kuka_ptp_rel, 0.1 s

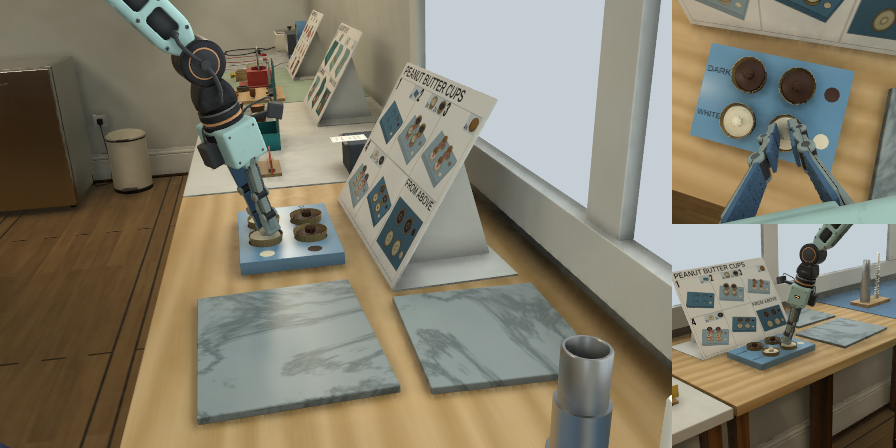R joints -37 28 -25 115 24 24 -12, 531 127 57, 30 4 -95, 13 -99 0, 16. Torso joints 321. Camera 149 -833 436, 44 82 -36, 87 -49 -5

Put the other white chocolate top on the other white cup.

PTP_REL {A1 -0.10, A2 0.14, A3 -0.14, A4 -0.26, A5 -0.11, A6 0.40, A7 0.14}
GRIP(13.0)
